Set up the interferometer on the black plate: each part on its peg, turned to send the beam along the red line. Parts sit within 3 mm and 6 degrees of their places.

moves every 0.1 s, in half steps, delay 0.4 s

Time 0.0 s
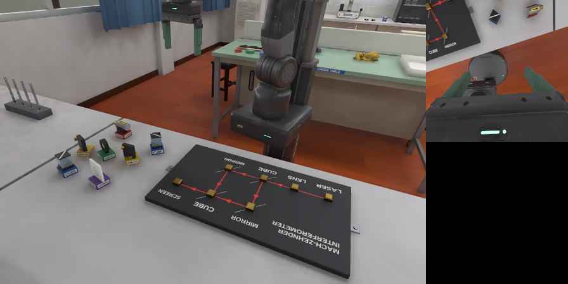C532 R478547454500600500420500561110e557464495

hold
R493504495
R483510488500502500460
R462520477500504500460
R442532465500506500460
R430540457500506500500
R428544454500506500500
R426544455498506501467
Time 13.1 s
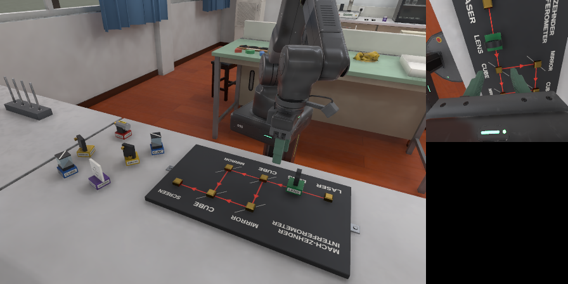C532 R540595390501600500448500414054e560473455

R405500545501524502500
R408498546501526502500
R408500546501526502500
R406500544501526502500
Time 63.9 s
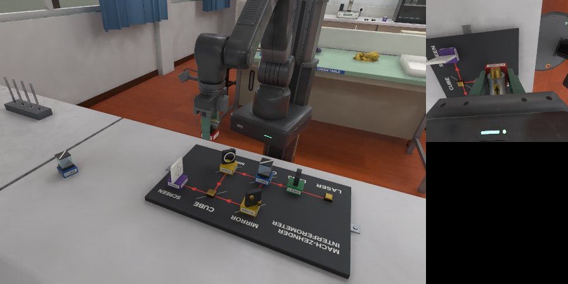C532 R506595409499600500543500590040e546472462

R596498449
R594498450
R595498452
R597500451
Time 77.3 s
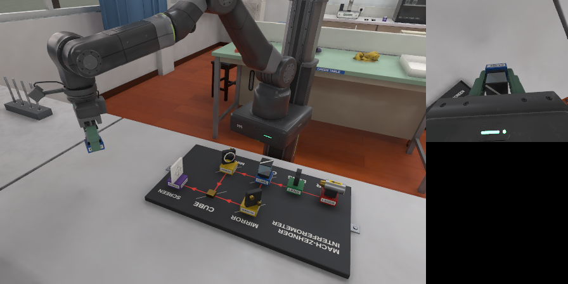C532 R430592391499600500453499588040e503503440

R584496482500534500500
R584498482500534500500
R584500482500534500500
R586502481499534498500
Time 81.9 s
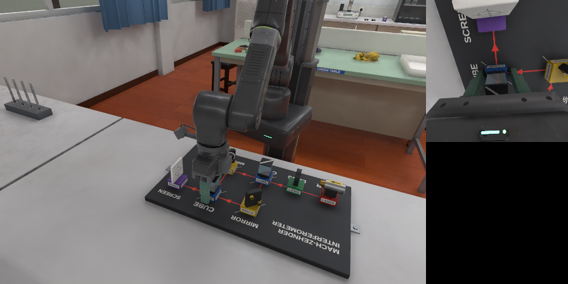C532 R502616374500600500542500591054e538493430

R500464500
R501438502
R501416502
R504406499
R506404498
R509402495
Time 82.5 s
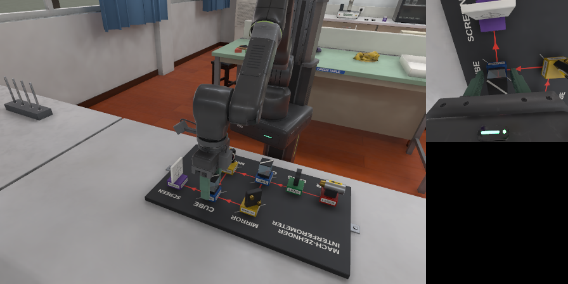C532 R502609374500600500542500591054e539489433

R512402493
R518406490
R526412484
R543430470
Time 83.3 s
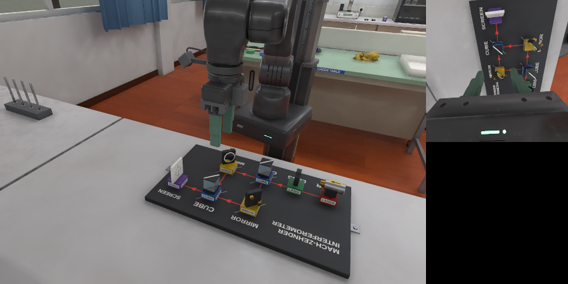C532 R509569369500600499542500591054e548478447

R519498489
R507498499
R501500502
hold
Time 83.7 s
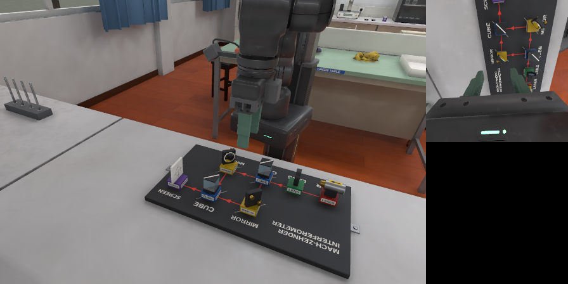C532 R521566359500600500542500591054e552480442

hold
hold
hold
hold
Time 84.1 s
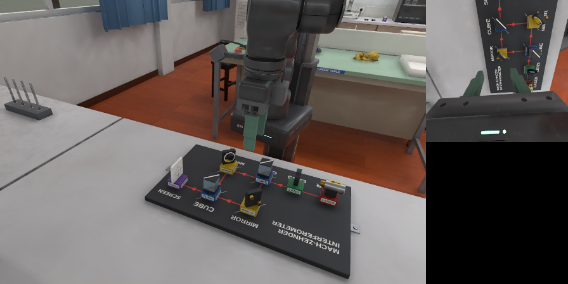C532 R522567359500600500542500591054e552481442

hold
hold
hold
hold
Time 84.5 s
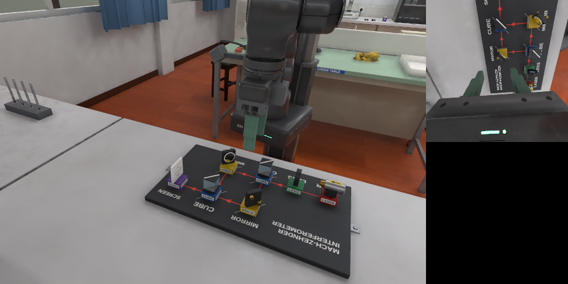C532 R522567359500600500542500591054e552481442

hold
hold
hold
hold
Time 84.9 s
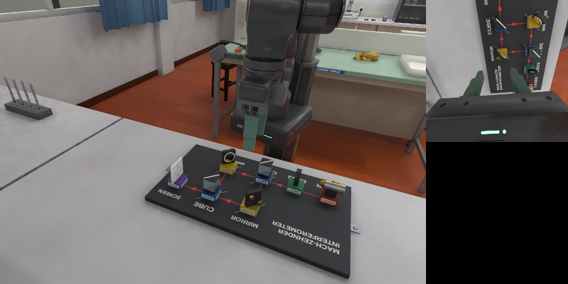C532 R522567359500600500542500591054e552481442

done
